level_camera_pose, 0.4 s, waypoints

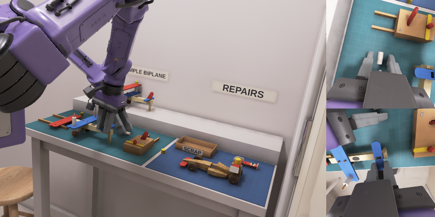R -158 345 876, -16 99 7, 89 17 -43, 17. L -99 388 982, 52 82 -24, -42 0 -91, 35. Base. Camera 409, 3 29 96, 99 -10 0
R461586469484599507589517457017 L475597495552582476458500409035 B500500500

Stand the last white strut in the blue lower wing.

R461587469492600504590509456001 L476598495552582476459500409000
